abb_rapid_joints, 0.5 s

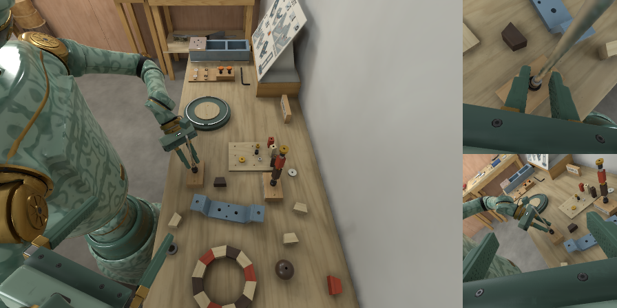R joints -2 50 73 136 -85 111 -31, 261 -328 391, 54 77 -33, 73 -63 -28, 110. L joints 63 31 -80 125 -153 70 3, 377 -39 90, 22 -63 -74, -94 -34 1, 25. Torso joints 338. Base. Camera 367 -473 705, 19 56 -81, 95 -32 0
T_ROB_R: MoveAbsJ [-1.8,50.4,73.4,136.4,-85.0,111.2,-30.8], vmax, fine, tool0;
T_ROB_R: g_MoveTo 110.0;
T_ROB_L: MoveAbsJ [62.5,31.1,-80.2,124.9,-152.6,69.7,2.9], vmax, fine, tool0;
T_ROB_L: g_MoveTo 24.5;
Set_torso [338.4];
Set_base [0.0,0.0,0.0];

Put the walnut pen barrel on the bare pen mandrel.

T_ROB_L: MoveAbsJ [74.4,31.5,-72.3,131.5,-141.8,80.7,3.5], vmax, fine, tool0;
Set_base [0.0,0.2,0.0];
